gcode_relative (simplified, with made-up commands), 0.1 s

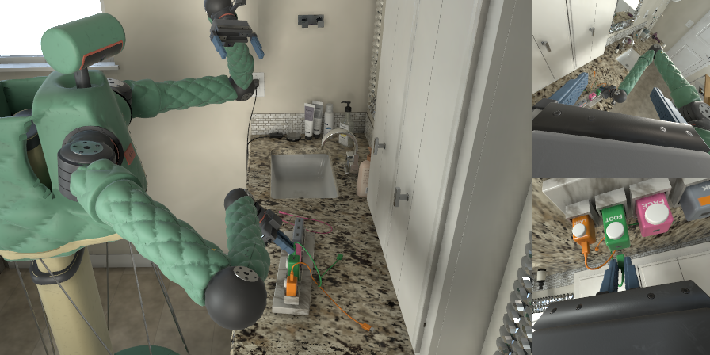R 601 -229 166, 68 -21 -70, 29 96 -1, 12. L 509 14 687, 23 -84 -49, -92 -36 17, 110. Base. Camera 372 -1354 1074, 12 86 -50, 99 -15 -2

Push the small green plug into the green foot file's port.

T1 G91 G1 X-0.4 Y-0.1 Z-0.5 A0.0 B0.0 C0.0 S0.0
